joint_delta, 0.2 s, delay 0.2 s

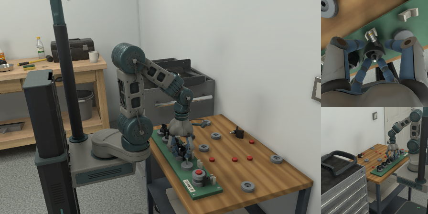R joints 55 -65 -9 145 -1 46 172, 358 -94 54, -5 0 -100, -94 -33 4, 51, tips 0 -46 157, 46 0 157, 0 24 158, -24 0 158. Torso joints 503. Base. Camera -38 -1086 714, 28 88 -39, 95 -31 -3

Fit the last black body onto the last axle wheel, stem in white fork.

R512479492398500607467499t500500500i500500500m500500500r500500500 T501 B500500500
